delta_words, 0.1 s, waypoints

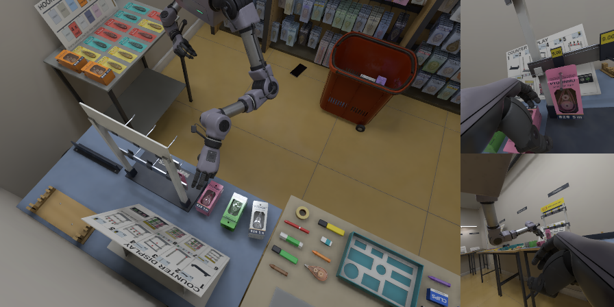R -198 1020 1147, 74 46 -48, -23 -50 -83, 22, tips 15 28 124, 22 66 125, 5 65 126, -11 40 66, -27 37 59. L -132 969 428, -36 90 -25, 2 27 96, 66, tips 15 -6 124, 24 -87 125, 5 -87 125, -11 -40 66, -27 -38 59. Base. Camera 1072, -1 88 48, 100 1 0

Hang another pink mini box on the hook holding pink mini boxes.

R right 0 tipaway 0t500499501i500500500m500501500r500500500l500500499 L right 13 down 5 near 12 tipaway 1 cw 15 tipright 9 open 1t500500500i500500500m500500500r500500500l500500500 B500500500
